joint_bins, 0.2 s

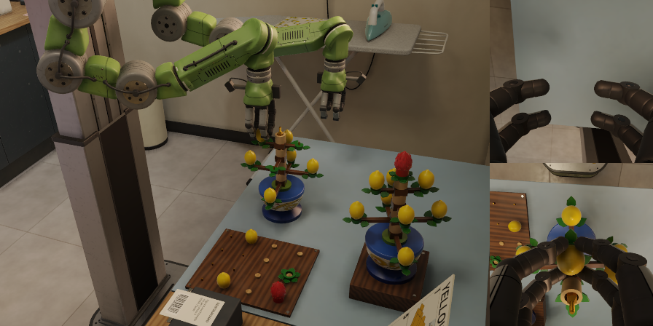R joints -30 -24 81 56 119 150 54, 418 -6 245, 0 0 -100, -8 100 0, 6, tips 19 -10 146, 18 12 146, -18 13 147, -18 -14 146. L joints 11 -5 66 38 137 123 -139, 532 287 171, 0 0 -100, 8 -100 0, 42, tips 18 29 131, 18 -29 131, -18 -29 131, -18 29 131. Torso joints 838. Base. Camera 887 -1132 899, -36 77 -52, 92 39 -5

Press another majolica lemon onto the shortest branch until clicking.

128 128 128 128 128 128 128 25 128 125 128 128 131 128 128 131 128 128 125 128 128 128 128 128 128 128 128 84 128 128 128 128 128 128 128 128 128 128 128 128 128 128 128 128
